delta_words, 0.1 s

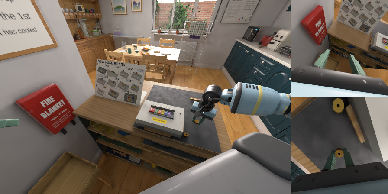R 310 489 356, 0 100 0, -81 -1 58, 25. L -415 233 168, 6 74 66, 100 0 -9, 62. Base. Head -20 40. Camera 533, 0 64 77, 100 0 0

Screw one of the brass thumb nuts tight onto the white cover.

R up 42 tipaway 0 close 25 L right 0 B500500500 E501500
